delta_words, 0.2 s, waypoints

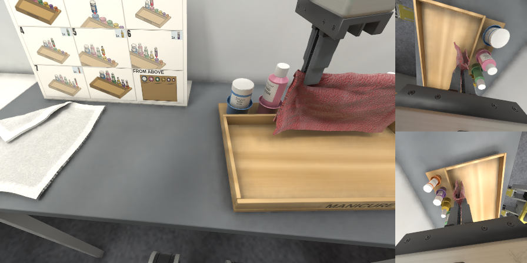R 374 140 258, -12 99 0, 2 0 -100, 5. L 178 140 255, 13 99 1, -1 0 100, 5. Base. Head 6 47. Camera 301, 0 73 68, 100 0 0

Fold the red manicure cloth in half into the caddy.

R right 1 down 25 near 10 cw 1 close 1 L down 25 near 10 tipaway 0 close 1 B500500500 E499500
